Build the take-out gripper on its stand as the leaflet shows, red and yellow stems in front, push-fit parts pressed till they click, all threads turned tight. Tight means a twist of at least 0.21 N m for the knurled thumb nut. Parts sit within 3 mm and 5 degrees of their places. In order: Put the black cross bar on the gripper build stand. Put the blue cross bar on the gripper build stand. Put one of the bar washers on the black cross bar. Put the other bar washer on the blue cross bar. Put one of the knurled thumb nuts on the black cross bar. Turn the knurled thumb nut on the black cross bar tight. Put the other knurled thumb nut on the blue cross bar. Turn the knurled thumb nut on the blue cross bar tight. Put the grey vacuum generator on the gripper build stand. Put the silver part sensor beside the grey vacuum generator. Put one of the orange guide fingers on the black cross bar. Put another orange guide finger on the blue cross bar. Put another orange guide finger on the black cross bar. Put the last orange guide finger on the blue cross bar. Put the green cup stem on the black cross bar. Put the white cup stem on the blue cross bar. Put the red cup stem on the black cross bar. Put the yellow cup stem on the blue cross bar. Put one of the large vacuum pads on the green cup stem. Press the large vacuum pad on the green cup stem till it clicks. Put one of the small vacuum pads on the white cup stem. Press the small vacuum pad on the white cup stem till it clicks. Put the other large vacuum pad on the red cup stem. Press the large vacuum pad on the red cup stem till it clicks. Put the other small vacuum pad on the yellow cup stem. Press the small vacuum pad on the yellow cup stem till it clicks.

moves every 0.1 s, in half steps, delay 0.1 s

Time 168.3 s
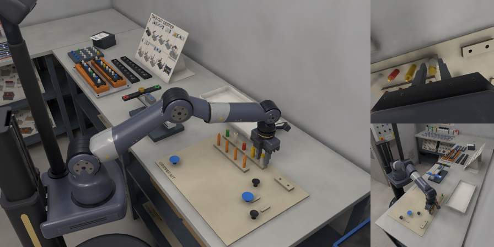C537 R566737503500600500555500416030e486659487

hold
hold
R498488499
R498468499
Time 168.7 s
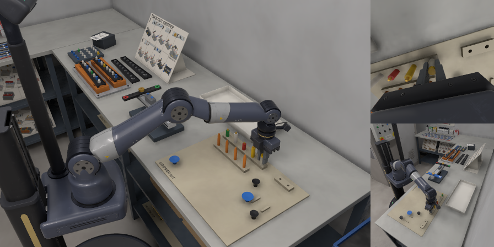C537 R566737503500600500555500416017e486659487

R495444502
R489428506
R472424517
R454422529
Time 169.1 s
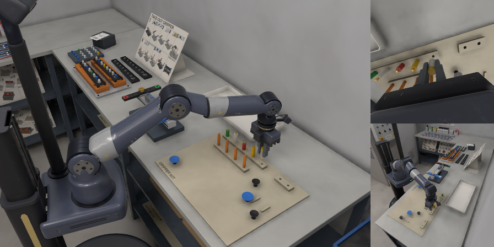C537 R565727504500600500554500416017e484655487

R434430543
R421446553
R414462556
R411474558
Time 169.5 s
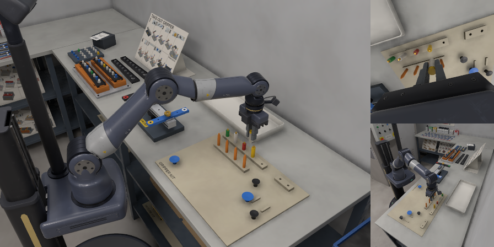C537 R555714511500600500555499416017e472640490

R410482559
R410486559
R410486559
R411486558
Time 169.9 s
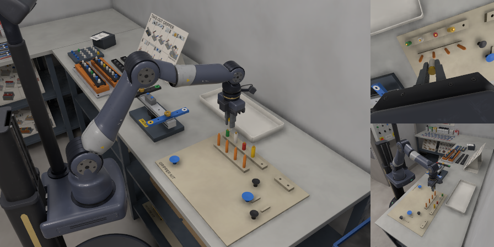C537 R533708526500600499555499416017e458628494

R411486558
R411486558
R411486558
R411486558
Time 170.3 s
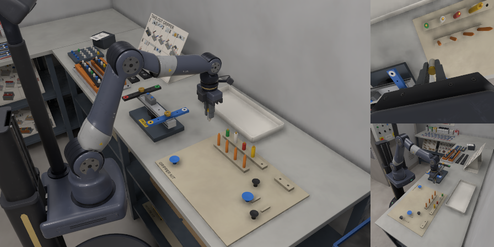C537 R513706539501600499555499416017e445621496

R410486559
R411486558
R410486559
R410488559
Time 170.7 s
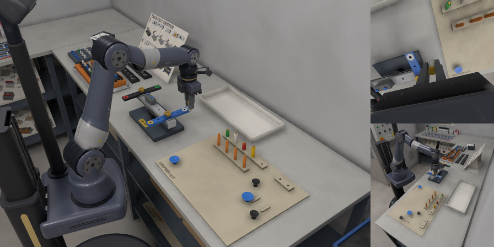C537 R493703552501600499555499416017e435617498

R408494559
R408502559
R417514553
R425532548
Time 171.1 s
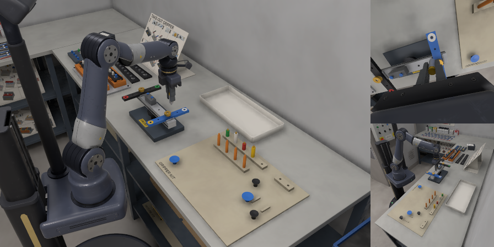C537 R473702565501600499555499416017e427616501

R446544535
R472546517502502501500
R490534505
R496514499
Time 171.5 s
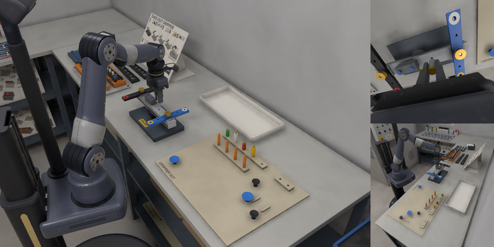C537 R462711573501600499554499416017e425617507

hold
hold
R501498498
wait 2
R501498496
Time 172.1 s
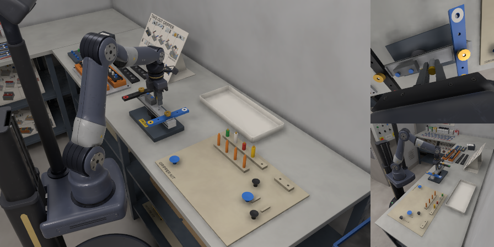C537 R461713574501600500554500416017e425617507

hold
hold
hold
R499502497
R497506497
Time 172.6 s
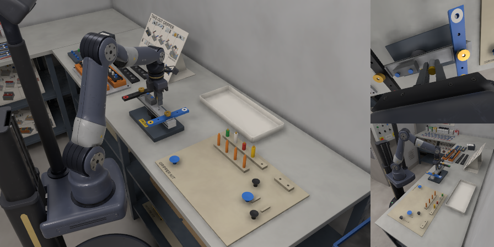C537 R461713573501600500554500416017e425617507

R498508495
R498508495
R499510497
R501510498
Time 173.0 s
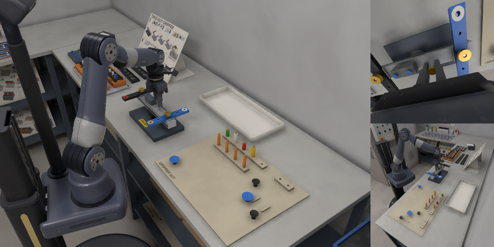C537 R461715573501600500554500416017e425618507

R501510498
R501508498
R501510498
R501512498
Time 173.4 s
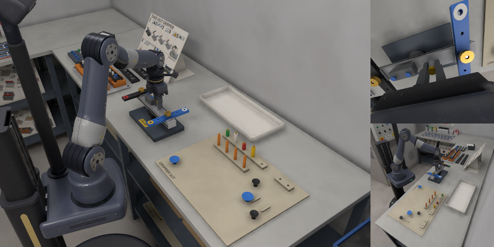C537 R461717573500600500554500416017e426618508

R501516498
R501520498
R501500498
hold
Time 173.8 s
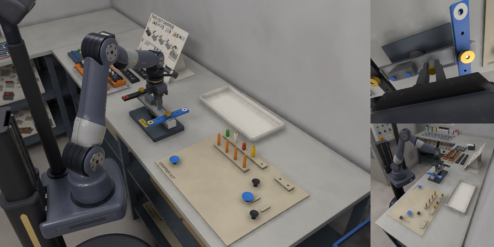C537 R461717573501600500554500416017e426618509

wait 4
R501494498
hold
R501492498
hold
hold
R499498497
hold
hold
hold
R499498497500500500511
hold
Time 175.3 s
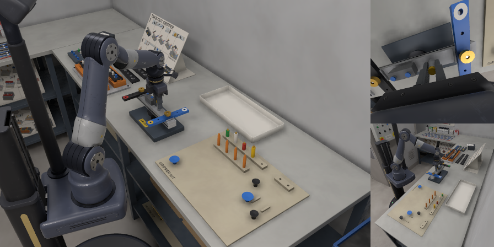C537 R461717573501600500554500416017e426618508

hold
hold
R501492498
R501474496
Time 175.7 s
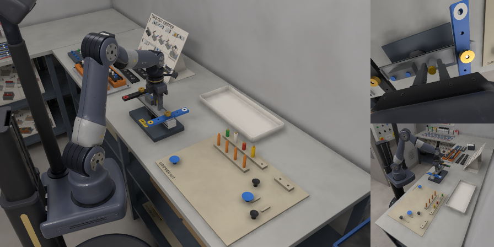C537 R461717573501600500554500416028e426618508

R501460496
R501456498
R507456492
R524450477500498500500
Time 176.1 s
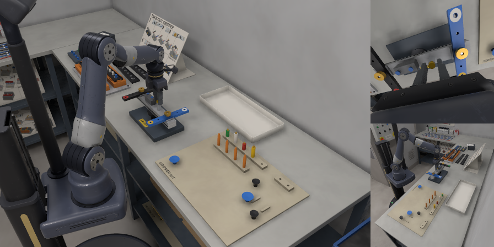C537 R461710573501600500554500416028e424617506

R543454461
R565472444
R577492434
R579506430
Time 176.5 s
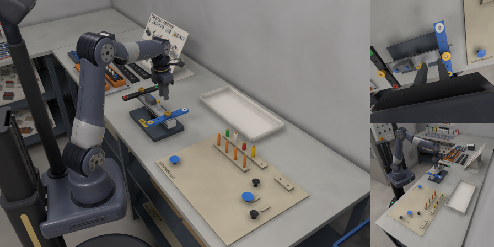C537 R468702567501600500555500416028e425615500

R582512429
R579516430
R582520429
R578520432
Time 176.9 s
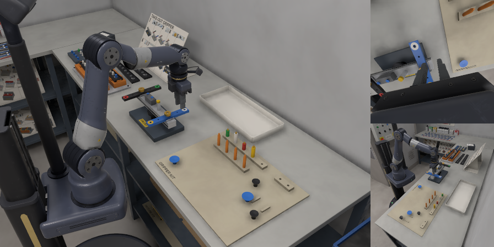C537 R488704550500600500554500416028e432615496

R579518430
R579518430
R578518432
R578520432
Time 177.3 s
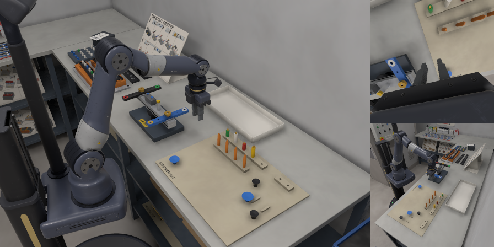C537 R504708537500600500555500416028e441618493

R578518432
R579518430
R579520430
R578520432
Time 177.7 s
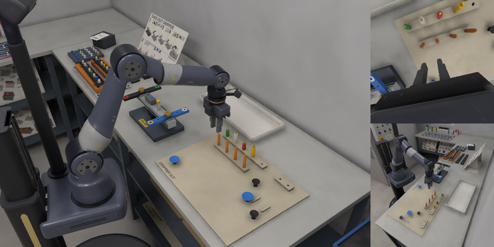C537 R521712523500600500555500416028e452623490

R574520432
R573522434
R566526442
R551528453
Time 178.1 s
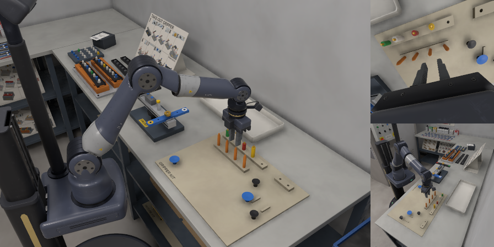C537 R540717506500600500555500416028e464631486

R531522469
R514512486
hold
hold
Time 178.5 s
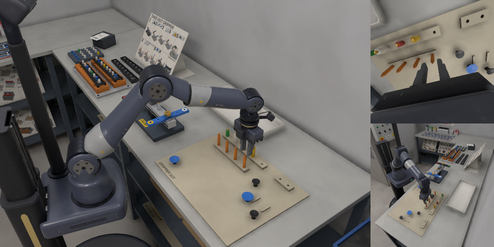C537 R549722499500600500555500416028e471637483

R498498499
hold
hold
R496498500
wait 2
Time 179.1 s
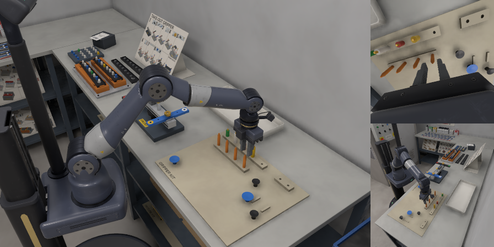C537 R548722499500600500554500416028e471636484

hold
R497526497
R493552495
R495554496
R497542497
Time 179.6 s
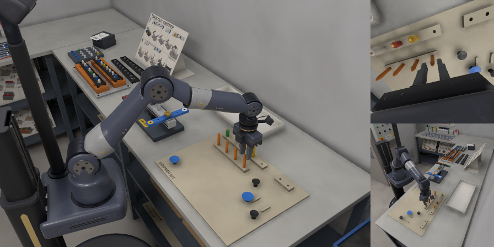C537 R548728499500600500555500416028e472638484

R499524497
hold
hold
R498498499500500500473
